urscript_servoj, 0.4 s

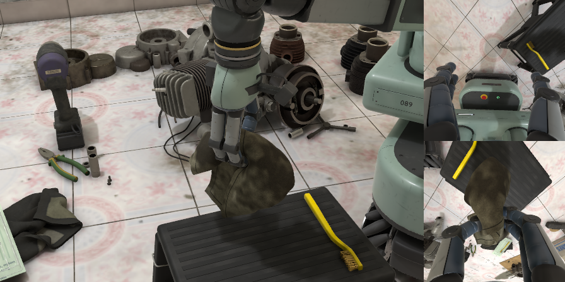R joints 17 106 170 -1 -107 -20, 588 -339 449, -2 0 -100, 100 4 -2, 7, tips 0 -16 143, 12 10 145, -12 8 145. L joints -20 115 144 0 -115 110, 529 -7 525, 0 0 -100, 0 -100 0, 126, tips 0 75 145, 12 -74 147, -12 -74 147. Torso joints 20. Camera 1155 -11 895, -70 -46 -54, -53 85 -3
servoj([0.2995, 1.8532, 0.170, -0.0099, -1.8660, -0.3466]) # right
rq_move(241) # right
set_thumb([0.000, -0.016, 0.143]) # right
set_index([0.012, 0.010, 0.145]) # right
set_middle([-0.012, 0.008, 0.145]) # right
servoj([-0.3534, 2.0113, 0.144, -0.0015, -2.0076, 1.9231]) # left
rq_move(0) # left
set_thumb([0.000, 0.075, 0.145]) # left
set_index([0.012, -0.074, 0.147]) # left
set_middle([-0.012, -0.074, 0.147]) # left
set_torso([0.020])

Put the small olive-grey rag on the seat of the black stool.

servoj([0.2236, 1.7223, 0.172, -0.0015, -1.7321, -0.3904]) # right
rq_move(255) # right
set_thumb([0.000, 0.006, 0.132]) # right
set_index([0.012, -0.010, 0.136]) # right
set_middle([-0.012, -0.010, 0.136]) # right
